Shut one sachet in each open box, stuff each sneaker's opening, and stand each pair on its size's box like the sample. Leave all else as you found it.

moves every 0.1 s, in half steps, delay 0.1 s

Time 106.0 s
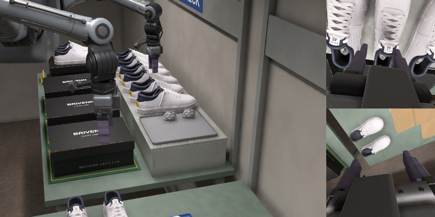C525 R458645525500600500502500400094e392546507 L489680757500600500528501404056e428582777

L559500410e572498445
L560500408
L560500408
L558500409
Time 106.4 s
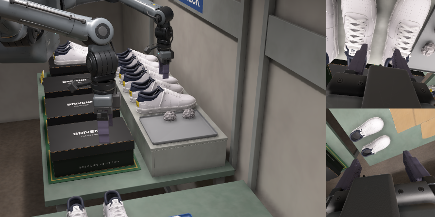C525 R458645525500600500502500400094e392546507 L503680737499600500528501404056e444583764

L558498409
L560500408
L560504408e554506406
L557516411e550512400
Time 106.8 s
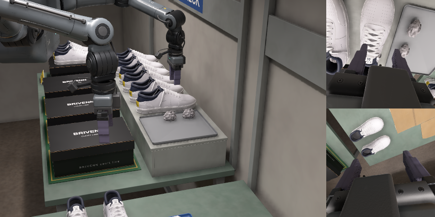C525 R458645525500600500502500400094e392546507 L516680717499600500529500404056e457584745

L555532415
L543556433
L531572452
L517570475
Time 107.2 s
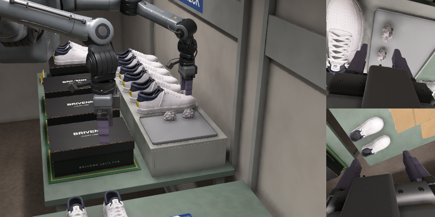C525 R458644525500600500502500400094e392546507 L526690700499600500528501404056e464594722

L506552491499500498500
L502528503
hold
hold
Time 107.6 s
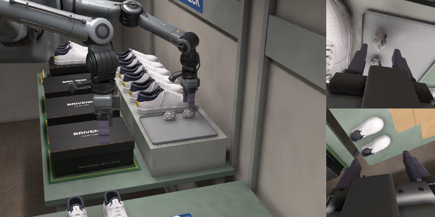C525 R458645525500600500502500400094e392546507 L528699698500600500528500404056e464599718

hold
L501526502500506500500
L499550503500510500500
L496552500
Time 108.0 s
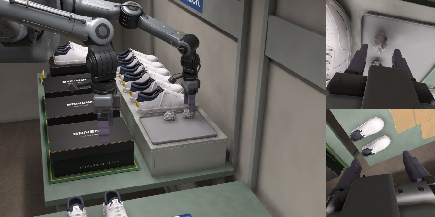C525 R458645525500600500502500400094e392546507 L528704698500600500525500403056e463602715

L500538500502502499495
L503522501
L500512500500502500500
L501504502500500500495
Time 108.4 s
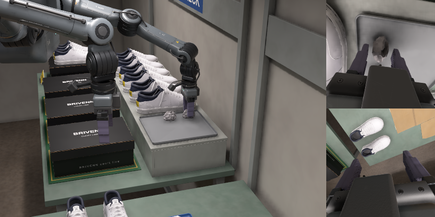C525 R458645525500600500502500400094e392546507 L528710698500600500523500403051e462607710

hold
L499500498500500500495
hold
L501500502500500500495
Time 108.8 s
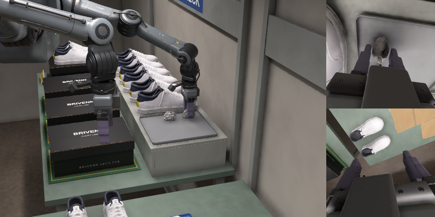C525 R458645525500600500502500400094e392546507 L528710698500600500523500403041e462607710

hold
L499500498500500500495
hold
hold
